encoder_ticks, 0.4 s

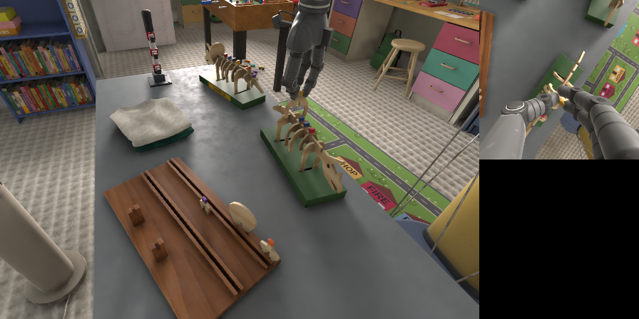R joints 118 38 -122 120 -73 13 -51, 647 -218 204, -3 -9 -100, -78 -62 8, 0, tips 0 -11 176, 15 7 177, -15 17 178. Torso joints 664. Camera 913 324 500, -17 -72 -67, -98 21 2
3385,2476,665,3410,1217,2193,1463,0,0,-11,176,15,7,177,-15,17,178,664

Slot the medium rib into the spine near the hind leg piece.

3365,2473,652,3410,1231,2171,1476,0,0,-9,175,15,7,177,-15,13,177,664
